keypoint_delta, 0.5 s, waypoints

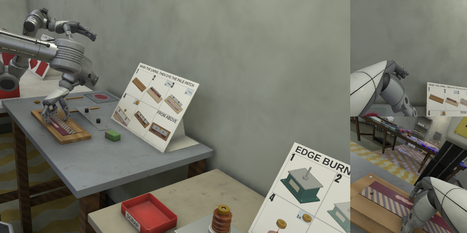R -457 529 1283, 14 98 -12, -78 3 -63, 32, tips 14 17 125, 17 82 124, 7 48 69, -11 47 61. L -421 211 1567, 72 55 -42, -63 26 -73, 104, tips 9 10 133, 25 -112 135, 7 -113 135, -11 -113 131. Camera 558, 3 34 94, 100 -9 0

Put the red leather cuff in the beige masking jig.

R500498499505500504497501497t500498502i500505505m500499510r500497509 L500500500500500500500500500
